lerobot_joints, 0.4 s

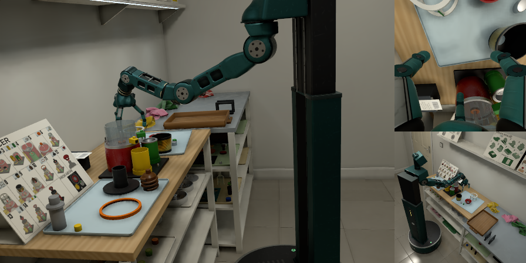R joints 26 58 56 -16 -77 -158, 632 -297 919, 0 -1 -100, -65 76 -1, 130, tips 0 -73 153, 63 37 152, -63 37 153. Torso joints 594. Base. Camera 405 1396 1320, -5 -96 -26, -99 7 -9
{"j1.pos": 25.6, "j2.pos": 57.6, "j3.pos": 56.5, "j4.pos": -15.5, "j5.pos": -76.6, "j6.pos": -157.9, "grip.pos": 88, "thumb_x.pos": 0.0, "thumb_y.pos": -73.2, "thumb_z.pos": 152.6, "index_x.pos": 63.4, "index_y.pos": 36.6, "index_z.pos": 152.4, "middle_x.pos": -63.3, "middle_y.pos": 36.6, "middle_z.pos": 152.5, "t1.pos": 593.6, "forward.pos": 0.0, "left.pos": 0.0, "turn_left.pos": 0.0}

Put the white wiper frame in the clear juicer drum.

{"j1.pos": 25.7, "j2.pos": 58.5, "j3.pos": 53.9, "j4.pos": -15.7, "j5.pos": -75.3, "j6.pos": -157.6, "grip.pos": 88, "thumb_x.pos": 0.0, "thumb_y.pos": -72.9, "thumb_z.pos": 152.7, "index_x.pos": 63.8, "index_y.pos": 36.6, "index_z.pos": 152.3, "middle_x.pos": -63.3, "middle_y.pos": 36.3, "middle_z.pos": 152.4, "t1.pos": 593.6, "forward.pos": 29.6, "left.pos": -1.0, "turn_left.pos": -4.0}
